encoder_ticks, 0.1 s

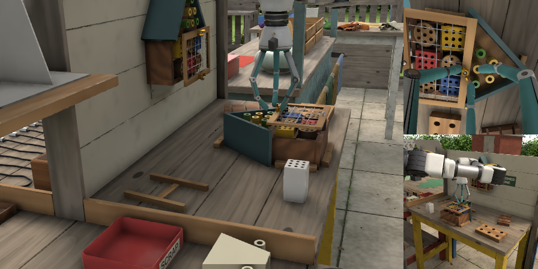R joints 66 68 -66 108 -98 94 -93, 442 -307 978, -1 0 -100, 66 -75 -1, 32, tips 0 -23 200, 19 11 199, -19 11 200. Torso joints 421. Base. Camera 738 821 1310, -9 -94 -34, -99 10 -2
2805,2824,1294,3282,934,3120,987,32,0,-23,200,19,11,199,-19,11,200,421,0,0,2048

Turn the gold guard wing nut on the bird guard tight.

2786,2832,1314,3289,929,3123,1449,31,0,-22,199,20,11,199,-19,11,200,421,0,0,2048
